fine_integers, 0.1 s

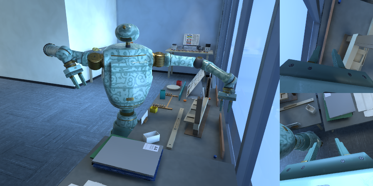R 326 -332 382, 25 40 -88, 84 -54 -1, 56. L 468 596 194, 22 -16 -96, -55 -83 1, 38. Base. Camera 1468 -247 744, -91 22 -35, 23 97 2
32570,-33191,38242,-24900,-13526,-6233,5590,46811,59557,19401,28948,-8678,3999,3842,0,0,0

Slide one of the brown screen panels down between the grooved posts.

32544,-33209,38237,-24900,-13527,-6236,5590,46851,59683,18083,29004,-8695,4044,3842,1,1,1
